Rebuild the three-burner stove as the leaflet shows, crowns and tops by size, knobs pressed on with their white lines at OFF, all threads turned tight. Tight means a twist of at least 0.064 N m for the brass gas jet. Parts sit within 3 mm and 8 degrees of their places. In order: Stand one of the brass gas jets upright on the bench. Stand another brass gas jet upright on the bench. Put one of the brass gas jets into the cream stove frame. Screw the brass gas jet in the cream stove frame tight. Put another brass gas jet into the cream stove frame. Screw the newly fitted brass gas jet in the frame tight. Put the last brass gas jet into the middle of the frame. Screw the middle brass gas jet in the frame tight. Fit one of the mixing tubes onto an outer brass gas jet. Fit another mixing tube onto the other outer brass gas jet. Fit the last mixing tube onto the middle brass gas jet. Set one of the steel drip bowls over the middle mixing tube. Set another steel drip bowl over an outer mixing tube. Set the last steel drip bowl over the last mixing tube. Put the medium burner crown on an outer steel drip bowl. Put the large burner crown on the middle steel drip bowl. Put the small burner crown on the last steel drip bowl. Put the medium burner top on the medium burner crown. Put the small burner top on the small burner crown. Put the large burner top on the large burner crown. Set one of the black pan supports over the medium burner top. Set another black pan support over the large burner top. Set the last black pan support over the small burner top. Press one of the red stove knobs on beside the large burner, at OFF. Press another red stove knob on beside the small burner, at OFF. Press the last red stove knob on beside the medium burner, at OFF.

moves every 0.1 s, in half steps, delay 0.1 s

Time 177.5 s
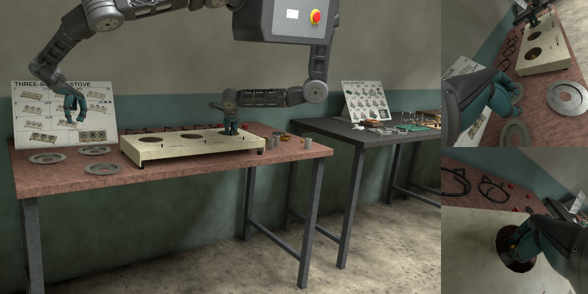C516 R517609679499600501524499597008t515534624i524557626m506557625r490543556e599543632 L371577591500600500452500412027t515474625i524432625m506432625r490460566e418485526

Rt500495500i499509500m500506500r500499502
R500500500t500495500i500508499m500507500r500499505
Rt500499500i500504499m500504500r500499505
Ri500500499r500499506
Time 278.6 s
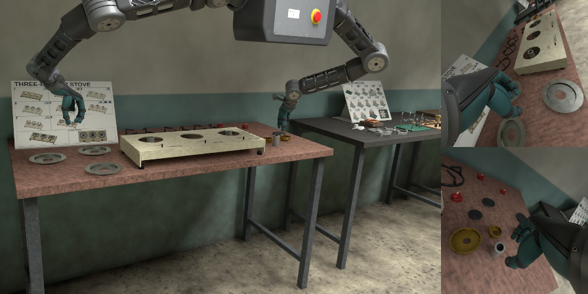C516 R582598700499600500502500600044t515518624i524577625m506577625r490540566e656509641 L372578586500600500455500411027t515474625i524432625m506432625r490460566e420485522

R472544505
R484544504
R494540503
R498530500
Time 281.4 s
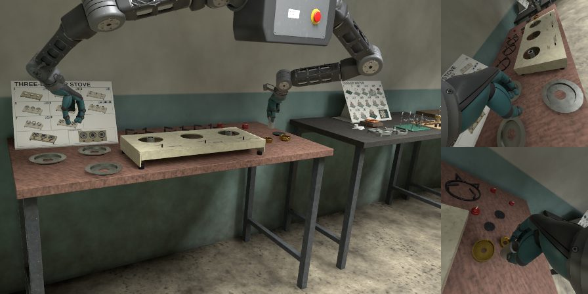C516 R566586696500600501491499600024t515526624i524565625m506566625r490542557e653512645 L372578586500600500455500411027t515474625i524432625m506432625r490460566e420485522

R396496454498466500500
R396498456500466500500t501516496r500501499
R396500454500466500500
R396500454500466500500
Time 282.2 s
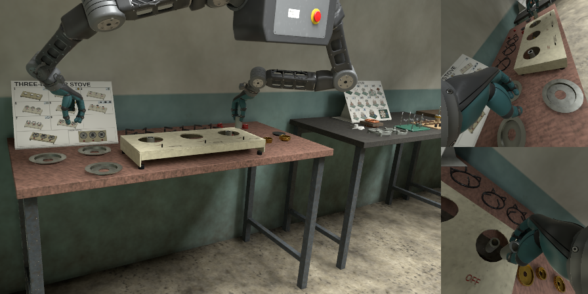C516 R525585678500600501447500585024t516526624i524565625m506566625r490543555e631529648 L372578586500600500455500411027t515474625i524432625m506432625r490460566e420485522

R396500454500468500500
R396500454500468500500
R398498454500466502500e421520513
R398498456500466502500e419516516
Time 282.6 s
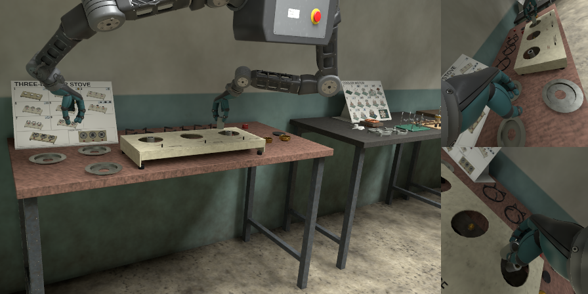C516 R504585668501600500430500571024t516526624i524565625m506566625r490543555e615536649 L371578586500600500455500411027t515474625i524432625m506432625r490460566e420485522

R398498454498468500500e415512514
R398500456498468500500
R400502455500468500500
R424508467500468502500
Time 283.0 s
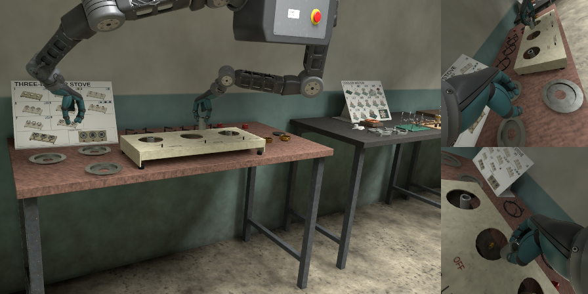C516 R484585659501600500415500553024t516526624i524565625m506566625r490543555e598538651 L371577586500600500455500411027t515474625i524432625m506432625r490460566e420485522

R457514479498470502500
R487516495500476500500
R500510500500488500500
hold
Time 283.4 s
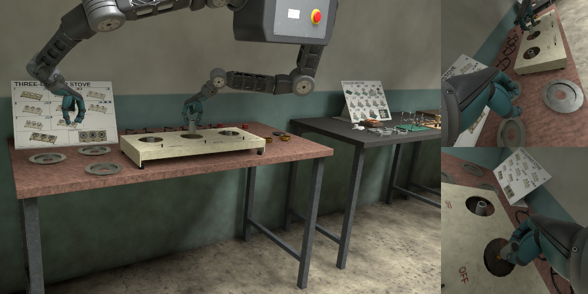C516 R476588655501600501407500536024t516526624i524565625m506566625r490543555e589538654 L372578586500600500455500411027t515474625i524432625m506432625r490460566e420485522

hold
hold
R500500502
hold
R500500500t500517496m500492497
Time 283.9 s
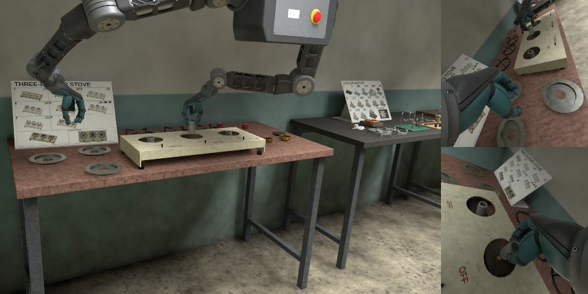C516 R476588655500600500407500536024t516526624i524565625m506566625r490543555e589538654 L371578586500600500455500411027t515474625i524432625m506432625r490460566e420485522

R498500498
hold
hold
hold
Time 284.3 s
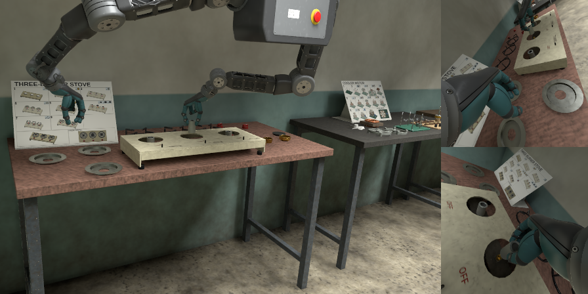C516 R475588655500600500407500536024t515526624i524565625m506566625r490543555e589538654 L371578586500600500455500411027t515474625i524432625m506432625r490460566e420485522

R502520500
R502540500
R502554498502500500500
R500552498
R500544498502500500500
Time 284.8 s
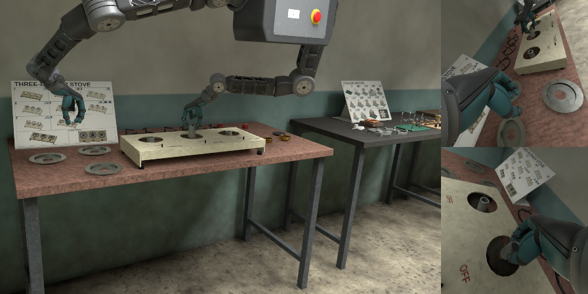C516 R476594655500600501407500536024t515526624i524565625m506566625r490543555e589538652 L372578586500600500455500411027t515474625i523432625m506432625r490460566e420485522

R502532500
R500522500
R500520500
hold
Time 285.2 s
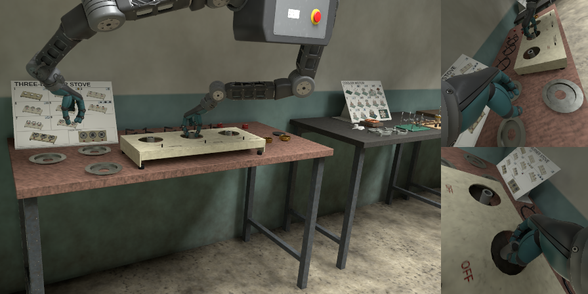C516 R476602655500600502407500536024t515526624i524565625m506566625r490543555e588539651 L372578586500600500455500411027t515474625i524432625m506432625r490460566e420485522

hold
R500502500
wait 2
Rt502517495 Lt500501500i500498501
Lt500509501i499489502m499507496
Lt500522502i497476502m499521477
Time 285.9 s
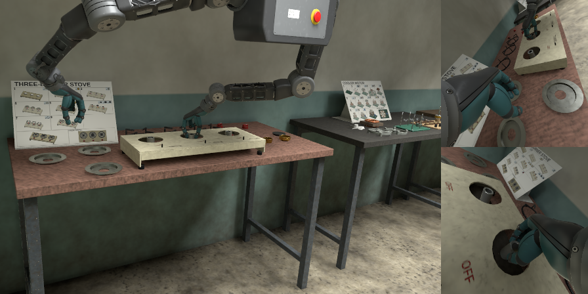C516 R476603655500600502407500536024t514526624i524564625m506566625r490543555e588539650 L372578586500600500455500411028t515474625i524432625m506432625r490460566e420485522

Lt501530500i494469499m500523461
Lt500529497i493474496m501514459
Li494485496m501504472
Lm500500488
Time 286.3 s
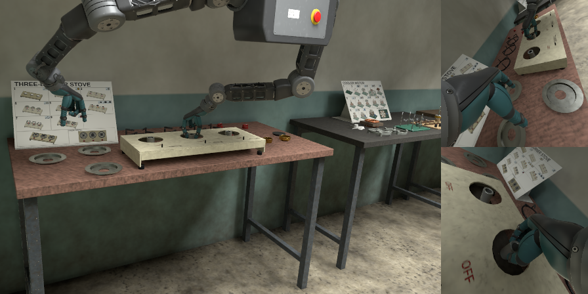C516 R476603655500600502407500536024t514526624i524565625m506566625r490543555e588539650 L372578586500600500455500411064t515506625i517399625m506456583r490460566e420485522

Lm500501495
hold
hold
Rt503515496i499493498 L503506510500488500500t500496501i500502501
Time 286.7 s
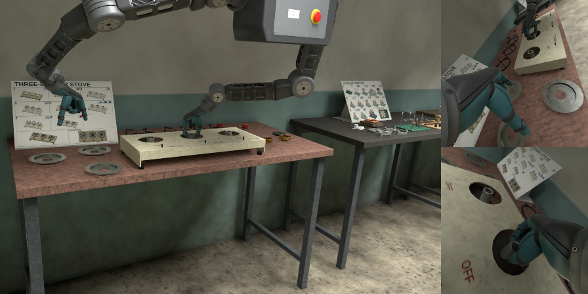C516 R476603655500600502407500536024t514526624i524565625m506566625r490543555e588539650 L371578586500600500455500411071t515512623i515395624m506457575r490460566e420485522

Rt501507499i499497500m500496499 L508510519502476500500t500485501i500511502
Rt500499500i500501500m500501500 L508508517502480500500t500484499i500511501
Rt499497500i500503500m500503500 Lt500487496i500513498e509512489
Rt499496500i500504500m500505500 Lt500490491i500511492e511522491
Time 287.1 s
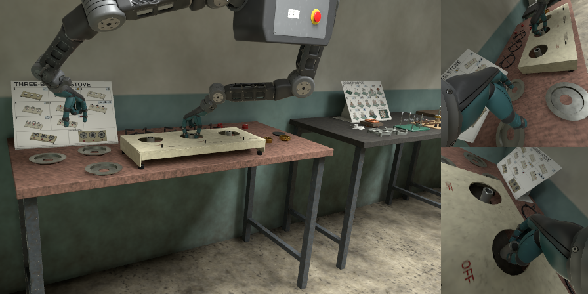C516 R475603655500600502407500536027t515525625i524566626m506567626r490543555e588539650 L372579589500600501465500406051t515497624i515406625m506457575r490460566e420485521

Rt500494500i500508500m500508500r500499503 Lt501489484i501514483e511524491
Rt500496500m500506500r500499505 Lt501490486i501512485e511522493
Ri500504500m500503500r500499506 Lt500497497i500503498e511522495
Rr500499506 Lt500495498i500503501m500500498r500500498e511524495
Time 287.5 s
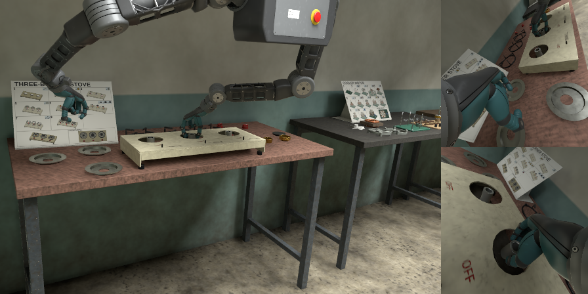C516 R476604655500600501407500536039t515520624i524573625m506574626r490542559e588539650 L372579589500600501465501406030t516484608i516423609m506457575r490460566e423489519

Rr500499505 Lt500500499i500500499m501500500r500500499e512526497
Rr500499504 Lt500494497i501506495m500500498r500500499e514528496
Lt500492498i501509495m500500497r500500497e514528498
Lt501489498i502510496e516530498
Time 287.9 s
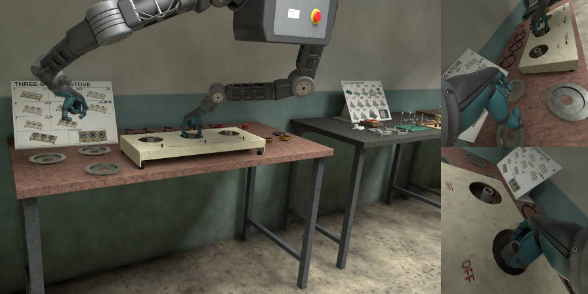C516 R476603655500600501407500536040t514519624i524574625m506574626r490541565e588539650 L372579589500600501465501406025t516481608i516425609m506457573r490460565e425494518

R500490500t501498500i500503500m500503500 L503504506500494500500t501502499i500498499m500500502r500500502e516528496
R502466500e506496513 L508510517502480500500t500506500e517522488
R511448511m500502500 L511514529502466500500i499493501e516512482
R534452534500504500500 L514516533504460500500
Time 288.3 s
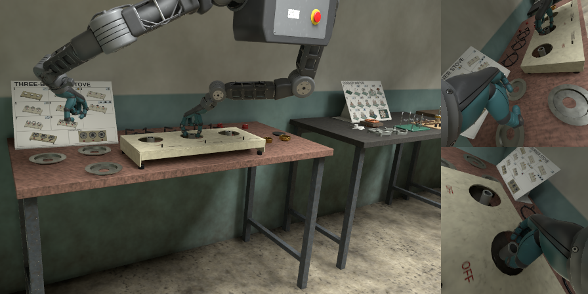C516 R476599655500600501407500536044t515518624i524576626m506577626r490540566e588539651 L373580591500600501473501404024t516480607i517426607m506457574r490460566e428499517

R557468558500508500500t500499500 L514516533504460500500t500501500
R573478570500510500500 L514518533502460500500
R575482574500510500500 L514518533502460502500
R575484576500510500500 L514518535504460502500
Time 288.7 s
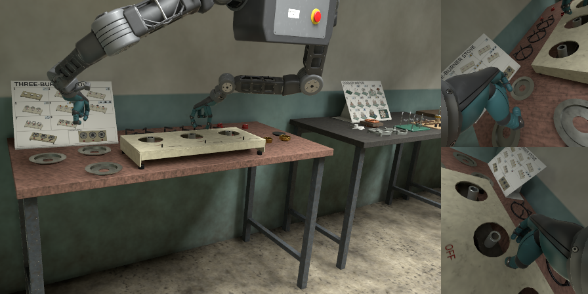C516 R489592668500600502409499542045t515517624i524576626m506577626r490540566e602535658 L376584598499600503504503400026t516482607i516425607m506457574r490460566e430500514

R575486576498510500500 L516518532504460502500
R577486575498510500500 L514518533504460500500
R578484577500510500500e566460532 L514516533502460500500
R577484573500510498500e564458533 L514516535502460502500
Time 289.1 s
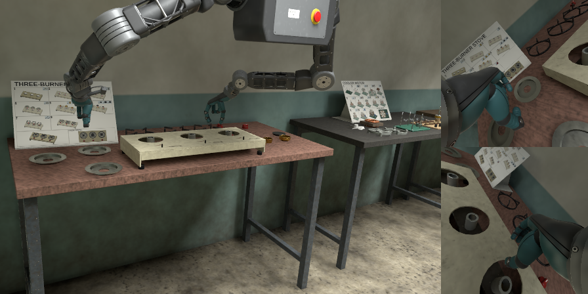C516 R504589683500600501412499548045t515517624i524576626m506577626r490540566e616529664 L379587605498600505531505405026t516482607i516425607m506457574r490460566e431500513

R575484576500510498500e560456529 L516516536504460502500
R575484576500510500500e559454523 L516518536504460502500
R577484575500510500500 L514516535502460502500
R577486575498512500500 L512516535502460504500
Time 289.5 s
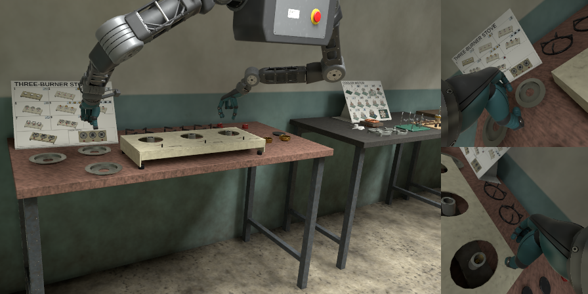C516 R519586698500600501416499554045t515517624i524576626m506577626r490540566e628519669 L382591612496600506555508417026t516482607i516425607m506457574r490460566e435508515

R577486575498512500500 L510516531502458504500e549572526
R577484575500510500500 L509520529502458504500e550568532
R577484575500510500500 L509520529502460504500e553566538
R575484576500510500500 L509524525502460504500e556564544
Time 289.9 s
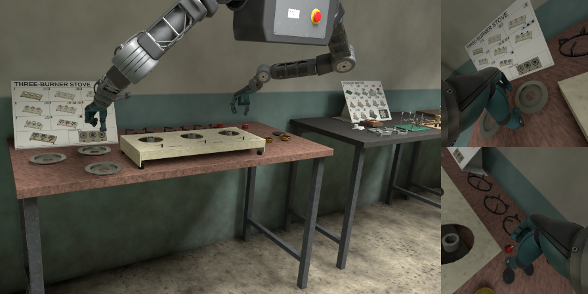C516 R533583712500600500419500559045t515517624i524576626m506577626r490540566e635511672 L383594617492600506574510433026t516482607i516425607m506457574r490460566e442518519

R575484576500510500500 L509532523502460502500
R575484574500510500500 L509550525500462502500
R573486570500510500500 L509566525500468504500
R562488561500508500500 L508570517500476504500
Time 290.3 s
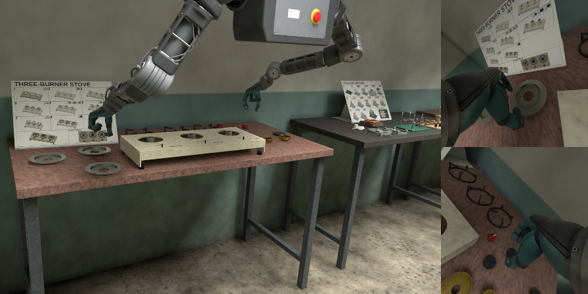C516 R547580727500600500424500565045t515517624i524576626m506577626r490540566e642500675 L385602622490599505589511455026t516482607i516425607m506457574r490460566e453530530

R546490545500506500500 L505558505500484502500
R523496521 L498532500
hold
hold
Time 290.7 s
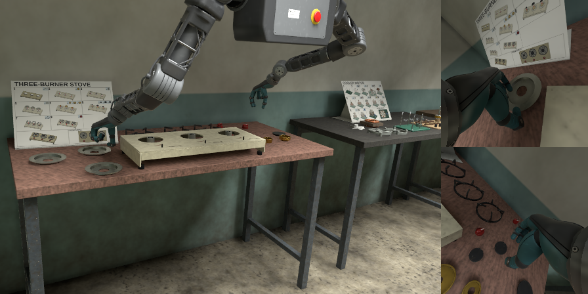C516 R555578734500600500426500568045t515517624i524576626m506577626r490540566e645494676 L386611624488599505592512464026t516482607i516425607m506457574r490460566e459535539

hold
L505516505500498500500
L507532509
L508542513
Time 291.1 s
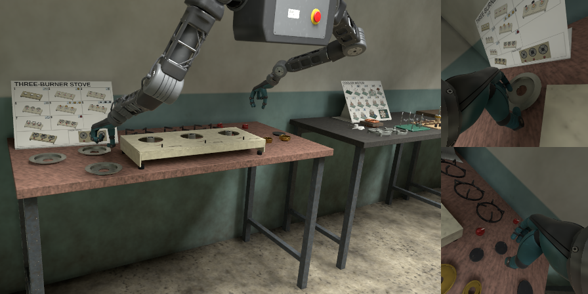C516 R555578734500600500426500568045t515517624i524576626m506577626r490540566e645494676 L386613624488599504593512465026t516482607i516425607m506457574r490460566e459535540

L505540509
L503538506
L502532504
L500520500
